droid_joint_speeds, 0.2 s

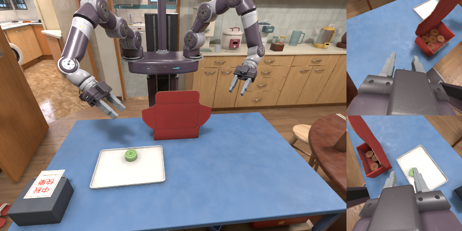R joints 20 61 -13 87 -125 -60 55, 589 -207 207, 24 67 -70, 94 -34 -1, 46. L joints 44 26 25 102 -110 -53 32, 449 329 209, 53 -52 -67, -71 -71 -2, 46. Torso joints 782. Base. Camera 1173 -54 566, -83 9 -55, 10 100 1

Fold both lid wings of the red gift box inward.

[-0.01, 0.11, -0.02, -0.16, -0.04, -0.04, 0.09, 0.51, -0.06, 0.06, -0.02, -0.07, 0.00, 0.03, 0.07, 0.51, 0.000, -0.235, 0.083, 0.02]
